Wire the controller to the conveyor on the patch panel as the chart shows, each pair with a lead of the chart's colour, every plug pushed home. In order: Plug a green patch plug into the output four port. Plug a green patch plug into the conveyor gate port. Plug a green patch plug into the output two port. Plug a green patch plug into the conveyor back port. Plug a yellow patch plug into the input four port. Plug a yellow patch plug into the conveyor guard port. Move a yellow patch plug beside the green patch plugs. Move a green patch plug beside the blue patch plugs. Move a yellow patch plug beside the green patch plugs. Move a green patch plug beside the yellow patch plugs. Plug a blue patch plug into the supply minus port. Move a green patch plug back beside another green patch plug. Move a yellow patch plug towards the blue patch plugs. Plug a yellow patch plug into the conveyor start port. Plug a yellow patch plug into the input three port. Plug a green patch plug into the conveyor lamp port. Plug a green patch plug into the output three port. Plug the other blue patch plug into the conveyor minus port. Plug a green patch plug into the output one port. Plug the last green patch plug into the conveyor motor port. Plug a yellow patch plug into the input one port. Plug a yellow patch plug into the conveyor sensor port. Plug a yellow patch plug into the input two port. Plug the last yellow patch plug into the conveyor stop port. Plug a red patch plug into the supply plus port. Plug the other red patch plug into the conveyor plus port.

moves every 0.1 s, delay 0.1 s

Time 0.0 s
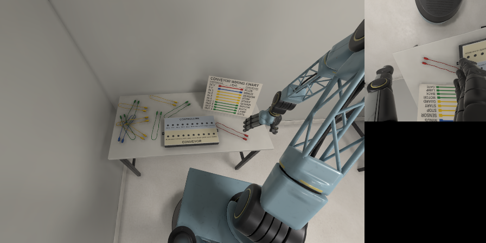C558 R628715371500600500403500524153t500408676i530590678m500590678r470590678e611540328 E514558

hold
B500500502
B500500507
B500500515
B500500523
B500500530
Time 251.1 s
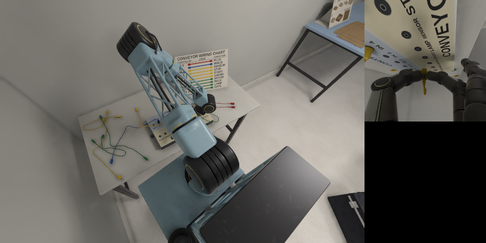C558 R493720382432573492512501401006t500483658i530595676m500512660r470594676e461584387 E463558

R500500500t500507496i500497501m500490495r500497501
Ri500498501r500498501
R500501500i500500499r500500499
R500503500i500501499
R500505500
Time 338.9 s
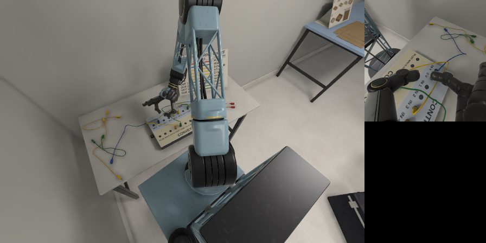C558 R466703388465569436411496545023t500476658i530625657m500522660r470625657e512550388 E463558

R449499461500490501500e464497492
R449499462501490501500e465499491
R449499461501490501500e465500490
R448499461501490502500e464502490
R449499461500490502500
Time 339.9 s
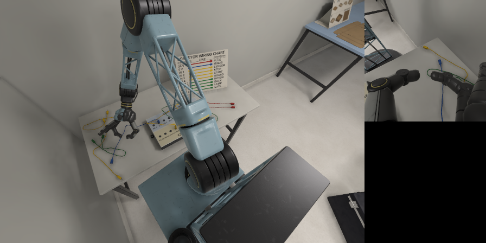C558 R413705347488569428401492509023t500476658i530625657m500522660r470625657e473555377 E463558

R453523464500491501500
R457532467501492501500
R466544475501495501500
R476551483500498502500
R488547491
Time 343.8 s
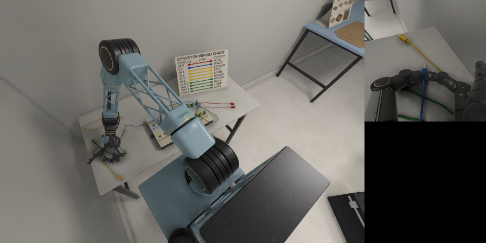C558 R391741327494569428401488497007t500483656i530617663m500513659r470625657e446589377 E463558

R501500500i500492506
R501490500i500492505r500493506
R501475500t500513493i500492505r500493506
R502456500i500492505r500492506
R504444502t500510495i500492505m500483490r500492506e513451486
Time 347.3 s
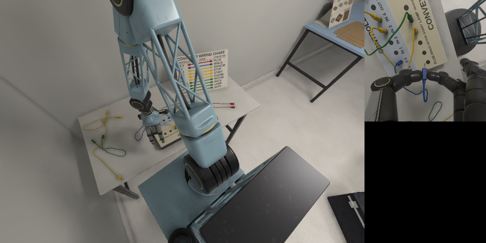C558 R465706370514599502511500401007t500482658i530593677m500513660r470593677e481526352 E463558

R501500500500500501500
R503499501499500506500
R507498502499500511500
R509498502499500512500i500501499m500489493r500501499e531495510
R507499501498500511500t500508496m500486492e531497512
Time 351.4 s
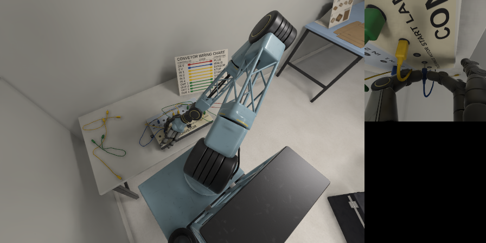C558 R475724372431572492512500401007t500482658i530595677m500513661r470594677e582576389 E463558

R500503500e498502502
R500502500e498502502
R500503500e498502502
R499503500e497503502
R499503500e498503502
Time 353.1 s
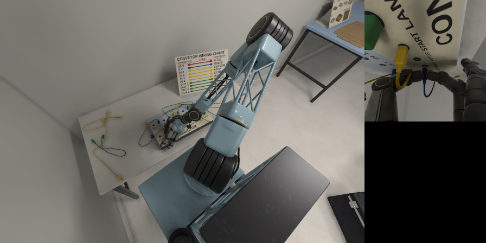C558 R475727372431572492512500401006t500483658i530594677m500513660r470594676e581578390 E463558

R498508501t500507496i500497501r500497502
R498510501t500509495i500501500m500484491r500501500
R498511501t500510495i500503499m500482490
R498510501t500512494m500480488r500502499
Rt500513494i500502499m500477488r500502499
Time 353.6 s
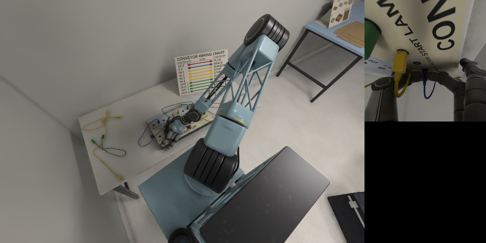C558 R475729372431572492512500401007t500484656i530593677m500513659r470593678e579580392 E463558

R498507501t500514493m500475486
hold
hold
R498503501500500500500t500512494i500503498m500478488r500504498
R498500501t500505498i500515492m500489495r500515492
R498499501t500497500i500522488m500502499r500517491
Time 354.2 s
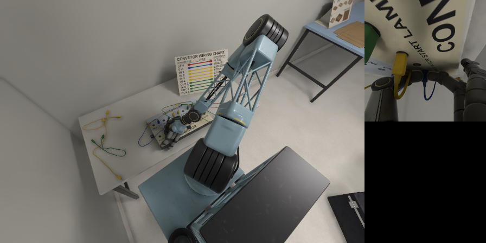C558 R475729372431572492511500401007t500484656i530598675m500513659r470598675e579579392 E463558

Rt500494502i500519488m500507501r500521487
Rt500493502i500516489m500508501r500517488
Rt500494501i500510491m500507501r500513490
Rt500495501i500511491m500503501r500508493
Rm500499500
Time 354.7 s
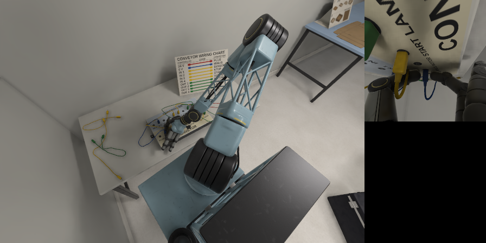C558 R475729372431572492512500401022t500477658i530621661m500522660r470624658e579579392 E463558

Ri500505496m500499500
Ri500501499r500503497
R501498500t500498500m500501500
R505488500
R510477500t500499500
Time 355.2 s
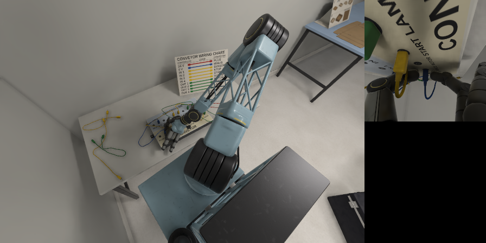C558 R476727372431572492512500401024t500474658i530623659m500521660r470622659e581578390 E463558

R508468500t500501500i500502498e534483471
R503465500t500502500e528480471
R498464500e511471476
R494472498i500503497e508482484
R487484496e521510491
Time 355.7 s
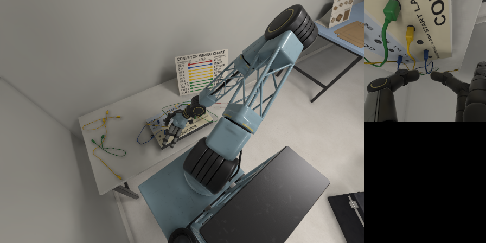C558 R477710372432573492512500401023t500475658i530622659m500522660r470622659e592566378 E463558

R484491497e541540491
R484492498e542547491
R484491496e529538495
R483492497e515527500
R483492498e503516505
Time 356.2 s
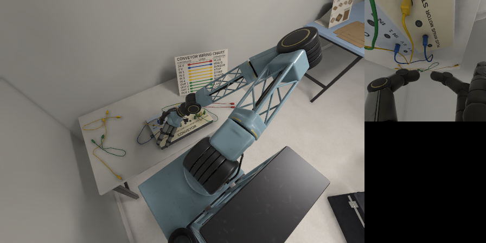C558 R469706371431572492512500401023t500476658i530622659m500522660r470622659e607584375 E463558

R472493495e495525515
R456494493e483535528
R444496492501501500500e467536539
R440498492501502500500e455533543
R440499491500503499500e454545540
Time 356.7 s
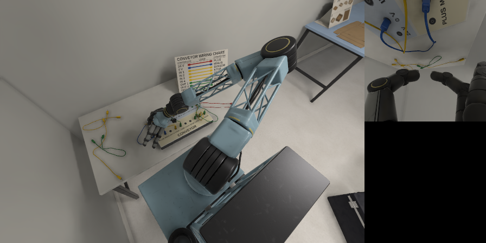C558 R446703367431572492511500401023t500476658i530622659m500522660r470622659e593598390 E463558

R442500491500506498500e454554537
R445500492500508497500e448553533
R447500491500511496500e440546530
R449500491499512494500e435538527
R451500492499513494500e428527523
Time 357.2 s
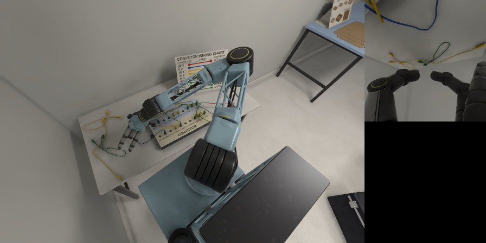C558 R417703363436577501496498400023t500476658i530622659m500522660r470622659e564621407 E463558

R451500492498514494500e424519518
R450500492498514494500e421512513
R450501491498514494500e420509508
R450501491498514494500e421505503
R449504491497514494500e423505498
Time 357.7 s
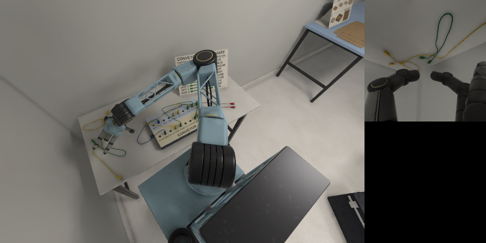C558 R392704359447584512471495404023t500476658i530622659m500522660r470622659e524627413 E463558

R446507492497515494500e423508493
R446515492496516494500e425514488
R448524491495518494500e429517484
R456536493495516494500e440525482
R467549495496513496500e457533483
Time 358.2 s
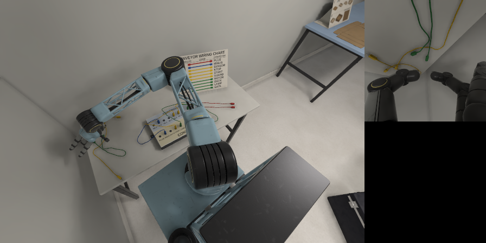C558 R366714355462591518444493418023t500476658i530622659m500522660r470622659e487635406 E463558

R480551498497508498500e475532487
R492543499e490526492
R499528500e500518497
R501513500
R501503501
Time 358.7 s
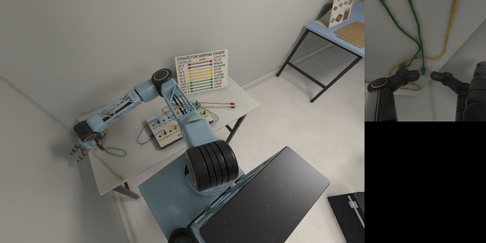C558 R360732354465592518438492422023t500476658i530622659m500522660r470622659e480646402 E463558

hold
hold
R500500500
hold
R499500501501500501500
R498501502
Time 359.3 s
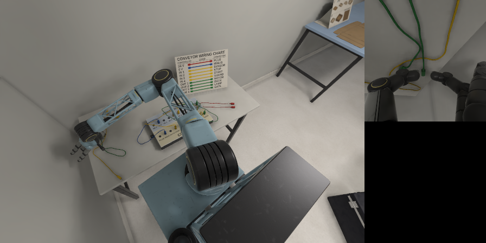C558 R360732355464591519438492422023t500476658i530622659m500522660r470622659e481646402 E463558

R497502503502500502500
R496502503502500503500
R496502503502501503500
R496502503502501503500
R496502503503500503500
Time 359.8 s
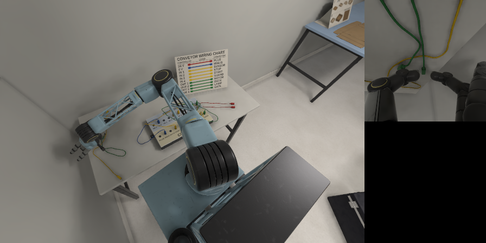C558 R358733356460589522438491422023t500476658i530622659m500522660r470622659e480647402 E463558

R497502503503500503500
R497502503502500503500
R496502504502500503500
R496502504502500503500e501506499
R496502503502501503500e501506499
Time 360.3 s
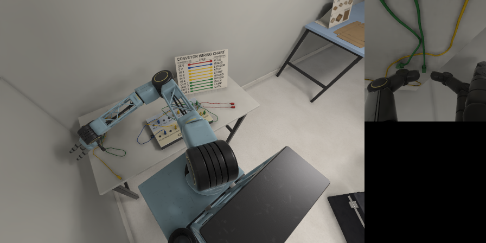C558 R356734358456586526438492422023t500476658i530622659m500522660r470622659e481649402 E463558

R496502503502501503500e501506499
R496501504503500503500
R496502503503500503500
R496502503502500503500
R496502503502500503500
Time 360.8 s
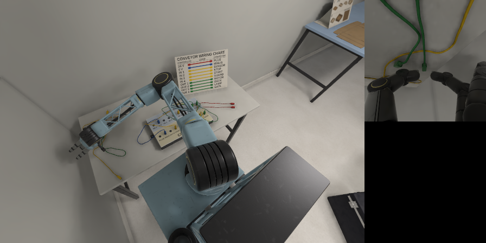C558 R353735360452583529438492422023t500476658i530622659m500522660r470622659e481651401 E463558

R496502504502500503500
R496502503503501503500
R496502503503501503500
R496502503502500503500
R496502504502500503500
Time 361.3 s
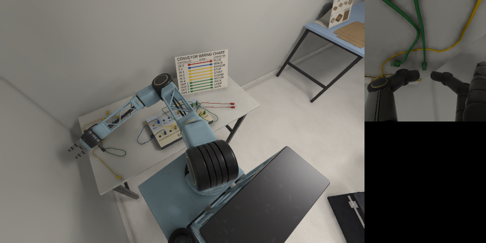C558 R351736362448579533438492422023t500476658i530622659m500522660r470622659e481653401 E463558

R497502504502500503500
R496502503503500503500e501508498
R496502504503500503500
R496502504502501503500
R496502504502501503500
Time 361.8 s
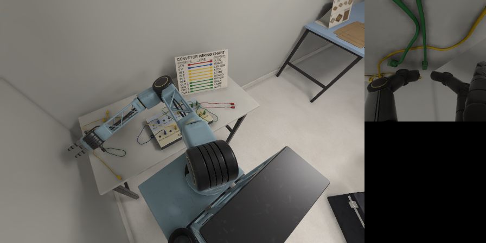C558 R349738364444575536438492422023t500476658i530622659m500522660r470622659e481656400 E463558

R498503502
R499504501501500501500
R500505500
R500505500
R500505500
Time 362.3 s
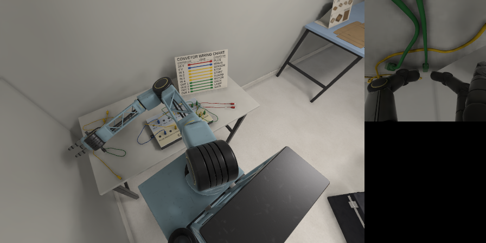C558 R348740365443573538438492422023t500476658i530622659m500522660r470622659e481658399 E463558

R500504500
R500504500
R500504500
R500505500
R500500500
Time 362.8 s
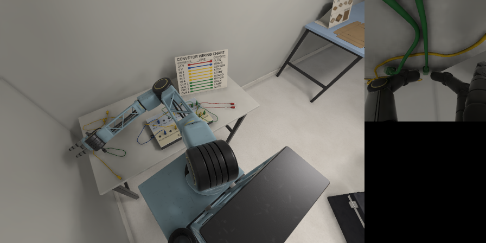C558 R348741365443573538438492422023t500476657i530622659m500522660r470622659e480658399 E463558

hold
hold
hold
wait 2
R504501496
R507501492500500501500t500501500i500502498m500498500r500502498
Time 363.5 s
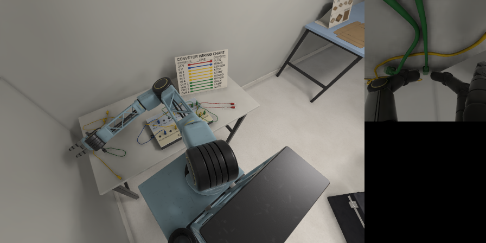C558 R349741364443573538438492422023t500476658i530622659m500522660r470622659e481658399 E463558

R508501491t500504500m500495500
R507502494m500495500
R505504497t500504500i500503497m500495500r500503497
R502506498t500503501m500495500
Rt500502501m500495500
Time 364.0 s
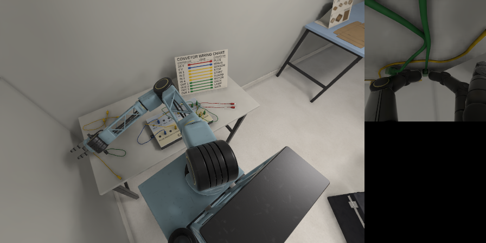C558 R351741362443572538438492422012t500481657i530621660m500516660r470621660e481658400 E463558

Rt500502501m500495500
Rt500500499i500503497m500495497r500503497
Rt500505497i500500499m500487492r500500499
Rt500510494i500497503m500480486r500496503
Rt500512494i500494505m500480486r500494505
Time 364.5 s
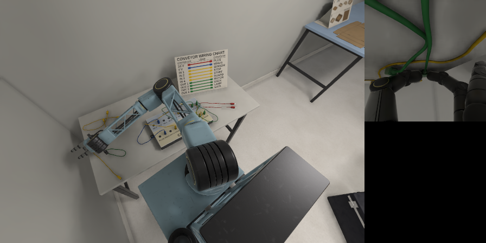C558 R351742362443573538438492422007t500482655i530617663m500512659r470617664e481658400 E463558

Rt500513495i500494505m500479488r500495504
R500504499t500512495i500493505r500496503
Rr500496502
Ri500496503r500497502
Ri500496503r500498501
Rr500495503
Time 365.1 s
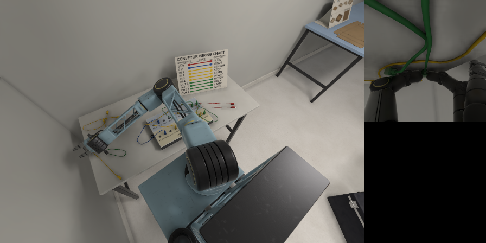C558 R351742362443573538438492422007t500482656i530610669m500512659r470609669e481658400 E463558

R500500498499500500500i500499501r500495503e502503500
R500492498498501499500e500497501
R500479500497502497500t500513494r500496502e497488502
R500464503496504495500t500511495m500482489e494476504
R500453505494506493500t500510495i500501499m500484490r500497502e491467504
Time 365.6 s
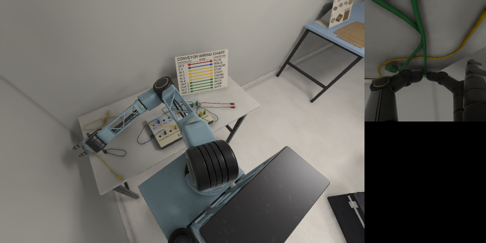C558 R352736362446575537436492423007t500482656i530606671m500512660r470603673e481653401 E463558

R500442507492509490500t500511494m500481488r500497501e489460504
R501434509491510489500t500512494m500479487e489458503
R502431511490512489500r500499500e488458501
R503431514490513489500r500497501e490461500
R504431515489513490500r500496502e491461499
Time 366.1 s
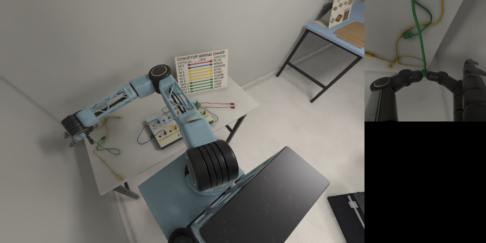C558 R353705366465588532423493437007t500482656i530603674m500512660r470599674e476633402 E463558

R505431515489513491500e493464499
R506431515489513492500
R507431516490513492500e495466497
R508432517490513493500e494471496
R509432517490513494500e496471496
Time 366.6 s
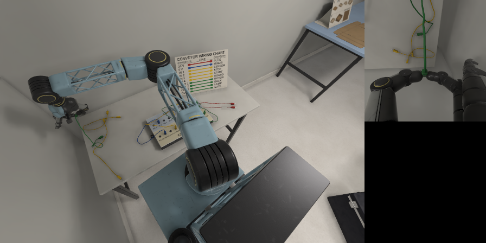C558 R356670374484597521410494457007t500482656i530602674m500512660r470595676e474616401 E463558

R510431517491513495500e497466495
R511431516491513495500e497466494
R511431514491514496500e497466493
R510432512492513497500e497466492
R510431509493512497500e497465490
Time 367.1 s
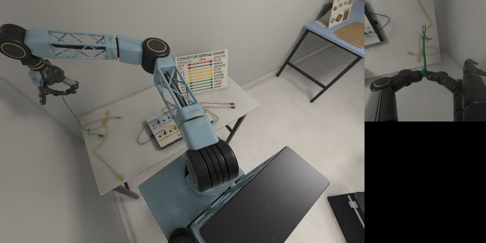C558 R362635381494600506402496480007t500482656i530602674m500512660r470595676e474599398 E463558

R508436505495511498500e493466488
R505447502496509498500e497464487
R504458501497506499500e502459487
R503467501498504499500m500480488r500499500e506460488
R502477500t500509496i500504497m500485492r500498501e505469490
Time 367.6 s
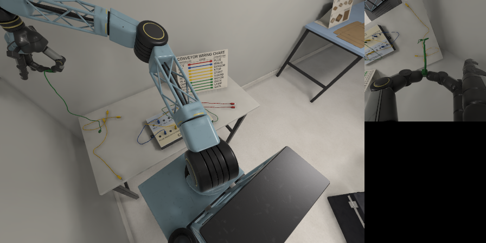C558 R365607383497600499400497495007t500482656i530602674m500512660r470595677e474580392 E463558

R500489500500501500500t500505498i500503498m500491495r500497501
Ri500504497r500498500
Ri500506496r500500499
Rr500502499
R500500500
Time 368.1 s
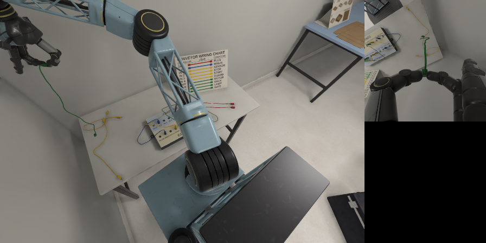C558 R365603383498600498400498497008t500482657i530601674m500513660r470592677e474576391 E463558

hold
hold
hold
hold
hold
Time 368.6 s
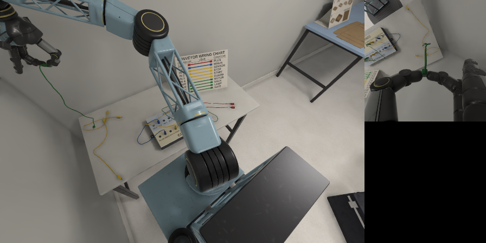C558 R365603383498600498400498497008t500482657i530602674m500513660r470594676e474576391 E463558

hold
hold
hold
hold
hold
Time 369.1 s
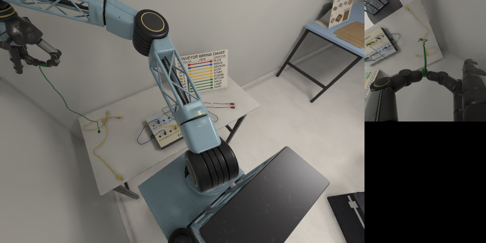C558 R365603383498600498400498497008t500482657i530602674m500513660r470594676e474576391 E463558

hold
hold
hold
hold
hold
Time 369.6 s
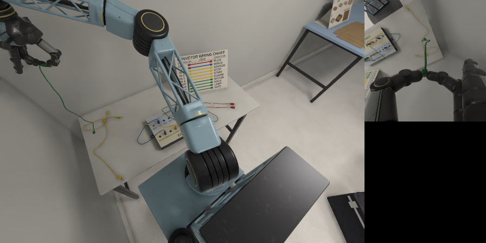C558 R365603383498600498400498497008t500482657i530602674m500513660r470594676e474576391 E463558

hold
hold
hold
hold
hold
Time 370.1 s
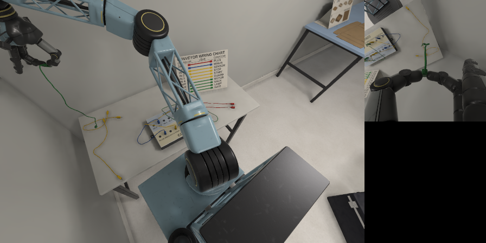C558 R365603383498600498400498497008t500482657i530602674m500513660r470594676e474576391 E463558

hold
hold
hold
hold
hold
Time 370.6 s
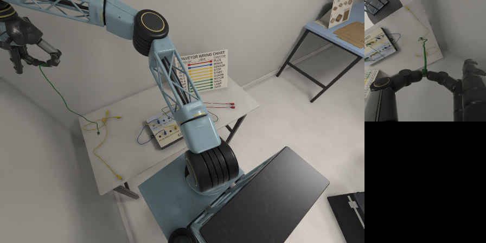C558 R365603383498600498400498497008t500482657i530602674m500513660r470594676e474576391 E463558

hold
hold
hold
hold
hold
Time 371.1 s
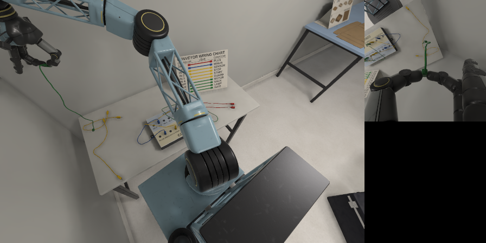C558 R365603383498600498400498497008t500482657i530602674m500513660r470594676e474576391 E463558

hold
hold
hold
hold
hold
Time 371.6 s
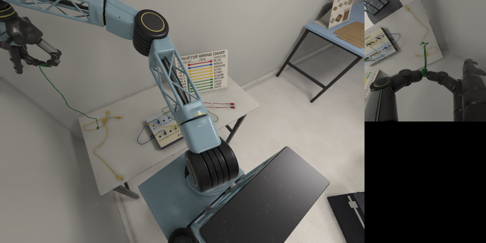C558 R365603383498600498400498497008t500482657i530602674m500513660r470594676e474576391 E463558

hold
hold
hold
hold
hold
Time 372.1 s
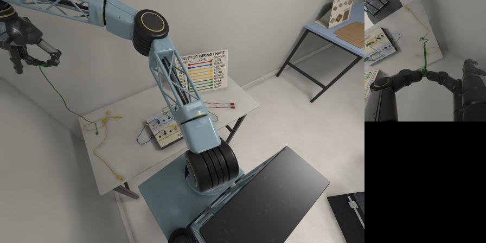C558 R365603383498600498400498497008t500482657i530602674m500513660r470594676e474576391 E463558

hold
hold
hold
hold
hold
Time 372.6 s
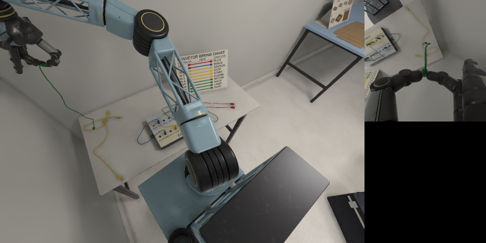C558 R365603383498600498400498497008t500482657i530602674m500513660r470594676e474576391 E463558

hold
hold
hold
hold
hold
